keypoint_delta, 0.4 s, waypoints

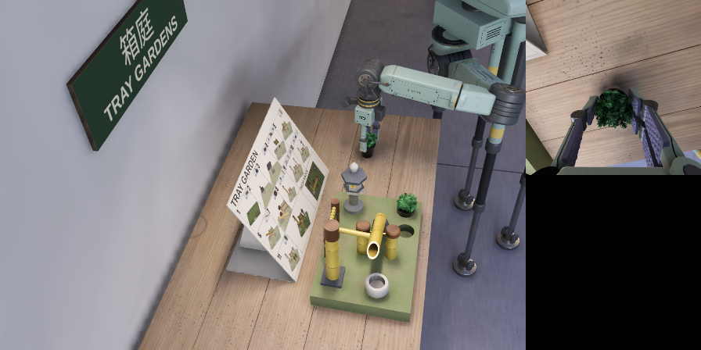R 206 1183 1341, 0 100 0, 51 0 86, 48. Base. Camera 2091, -7 69 72, 100 10 0

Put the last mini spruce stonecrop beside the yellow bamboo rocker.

R500492500502500504498500496
